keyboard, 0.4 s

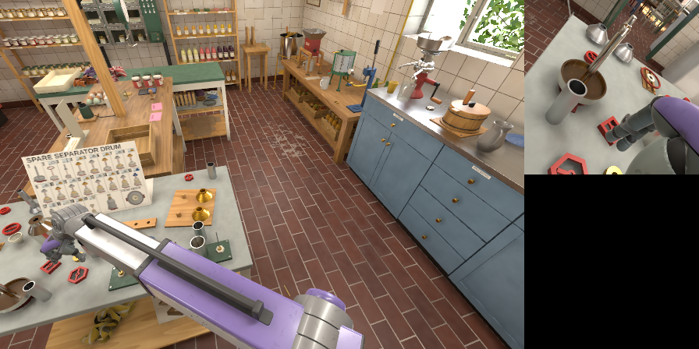R -635 715 379, 0 100 0, -100 0 1, 69, tips 15 5 122, 24 89 123, 6 89 123, -9 31 79, -18 32 71. Base. Camera 833, 0 67 74, 100 0 0

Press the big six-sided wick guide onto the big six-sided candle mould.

> a23 f48 s4 q13
